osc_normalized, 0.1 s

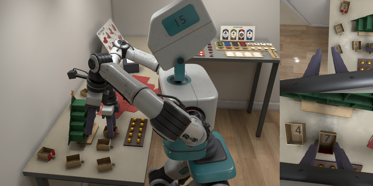R 377 -57 826, 1 0 -100, -18 -98 0, 46. L 426 220 1065, 26 0 -97, 0 -100 0, 31. Base. Camera 255 989 1649, -2 -86 -50, -100 4 -3

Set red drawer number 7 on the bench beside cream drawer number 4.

[0.000, 0.000, 0.000, 0.000, 0.000, 0.000, 0.12, 0.000, 0.000, 0.000, 0.000, 0.000, 0.000, 0.52, 0.000, 0.000, 0.000]
